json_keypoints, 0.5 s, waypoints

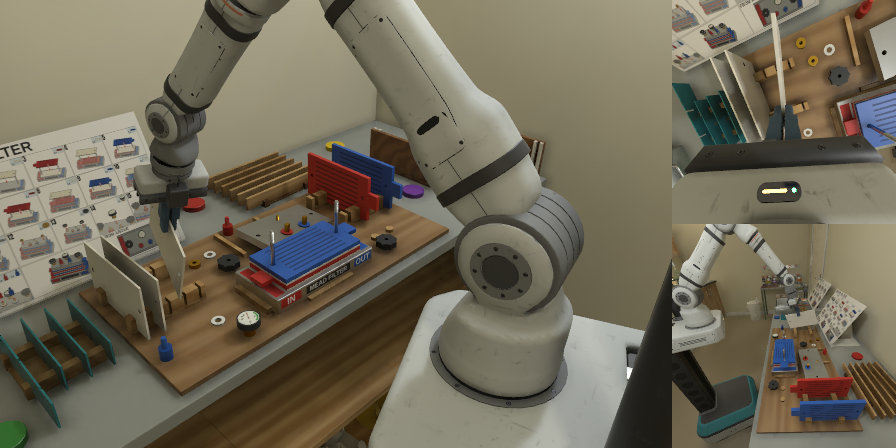R 646 -143 181, 28 -10 -95, -62 -78 -10, 3. Base. Camera 55 580 703, 31 -81 -50, -93 -36 1
{"arm": {"points": [612.4, -131.0, 295.1, 653.3, -134.1, 181.8, 639.1, -151.8, 179.4]}, "base": [0.0, 0.0, 0.000]}

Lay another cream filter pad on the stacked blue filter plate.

{"arm": {"points": [511.8, -164.0, 293.2, 598.2, -176.8, 210.2, 584.5, -188.2, 200.2]}, "base": [-0.3, 0.0, 0.000]}
